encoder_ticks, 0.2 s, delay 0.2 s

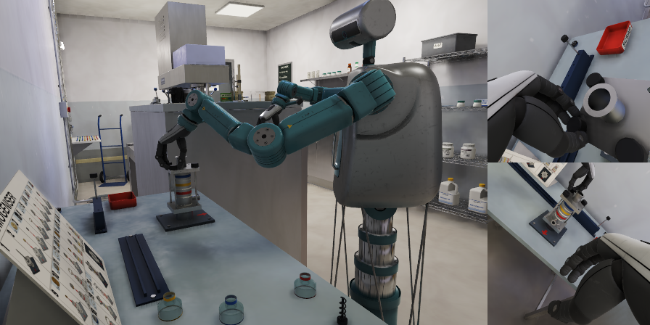R joints 96 55 -83 127 77 -63 31, 421 -128 258, 0 0 -100, 70 71 0, 38, tips 14 20 124, 24 73 125, 7 73 125. L joints 63 24 -33 78 25 -88 33, 642 261 208, 0 0 -100, -98 -20 0, 22, tips 17 -28 124, 24 -65 125, 6 -65 125. Torso joints 366. Base. Camera 90 1162 393, 32 -93 -18, -95 -32 -3
3139,2669,1099,3494,2920,1333,2403,38,14,20,124,24,73,125,7,73,125,2761,2323,1676,2934,2333,1044,2420,22,17,-28,124,24,-65,125,6,-65,125,366,0,0,2048

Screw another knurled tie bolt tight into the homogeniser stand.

3140,2668,1099,3496,2919,1332,2406,38,15,20,124,24,73,125,7,73,125,2820,2193,1654,2795,2088,863,2798,19,15,-27,124,24,-61,125,6,-62,125,366,0,0,2048
